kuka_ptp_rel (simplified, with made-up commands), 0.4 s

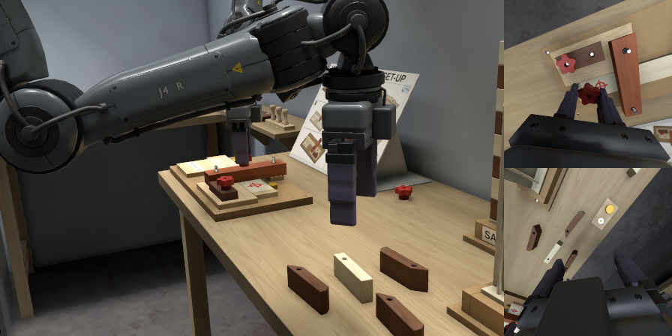R joints 12 -4 -27 97 6 -110 22, 451 -49 999, 0 0 -100, 0 -100 0, 94. L joints -25 97 -58 127 -8 -31 113, 76 427 913, 0 0 -100, -27 96 1, 36. Torso joints 756. Base. Camera 610 -675 1222, -41 87 -27, 91 41 -6

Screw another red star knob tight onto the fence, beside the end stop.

L: PTP_REL {A1 -3.49, A2 2.30, A3 -10.25, A4 -0.93, A5 16.09, A6 2.99, A7 26.81}
L: GRIP(0.0)
